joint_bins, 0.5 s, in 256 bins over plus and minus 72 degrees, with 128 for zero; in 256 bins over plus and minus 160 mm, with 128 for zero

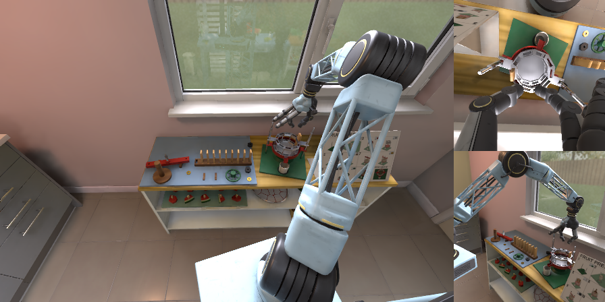R joints 46 42 17 81 -9 61 -107, 693 -424 276, 0 7 -100, 18 98 7, 21, tips 0 -24 175, 30 124 158, 0 20 178, -30 122 160. Torso joints 507. Camera 17 180 919, 66 -19 -72, -28 -96 0

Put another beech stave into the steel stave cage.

113 122 128 144 127 117 148 34 128 128 128 128 128 127 128 128 128 128 128 128 128
